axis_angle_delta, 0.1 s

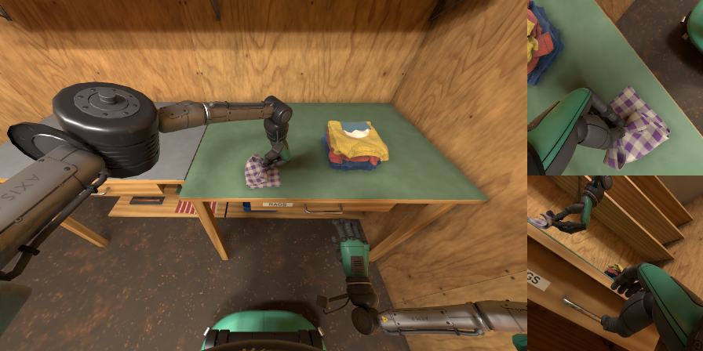R 390 -233 755, 88 -1 -48, 48 -1 88, 47, tips 15 16 124, 21 78 125, 4 78 125, -13 78 121, -27 80 109. L 585 -13 859, 15 55 -82, -9 83 55, 0, tips 16 -37 125, 22 -50 125, 4 -49 124, -13 -47 122, -27 -49 110. Base. Head 0 40. Camera 139 0 1294, 68 0 -74, 0 -100 0

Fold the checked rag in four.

right gripper: 4.6; thumb: 0.0 0.0 0.0; index: 0.0 -0.1 0.0; ring: 0.0 -0.1 0.0; little: 0.0 -0.1 0.0
left position: 0.0 -0.5 -0.6; rotation: 0.83 -0.55 0.00 5.4; thumb: 0.4 -3.4 -1.6; index: -0.4 1.9 -0.9; middle: 0.0 0.7 -0.3; ring: 0.0 0.0 0.0; little: 0.0 0.0 0.0
base: 0.0 0.0 0.0
